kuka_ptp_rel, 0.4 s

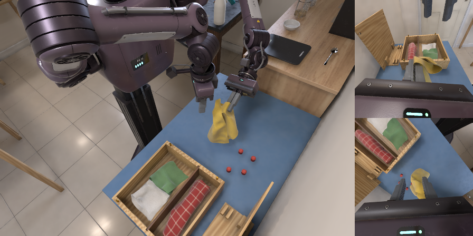R joints 132 4 -109 114 -61 35 -34, 334 36 349, -2 -6 -100, -82 58 -1, 39. L joints 84 87 -116 125 -15 31 -140, 381 135 274, 16 -91 -38, -98 -10 -17, 2. Torso joints 821. Base. Camera 651 -292 901, -48 34 -80, 69 72 -10

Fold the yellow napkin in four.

R: PTP_REL {A1 -1.77, A2 6.64, A3 1.48, A4 3.81, A5 -0.87, A6 -3.41, A7 12.88}
R: GRIP(42.8)
L: PTP_REL {A1 4.00, A2 4.39, A3 4.60, A4 2.68, A5 -11.07, A6 -4.09, A7 -0.33}
L: GRIP(0.1)
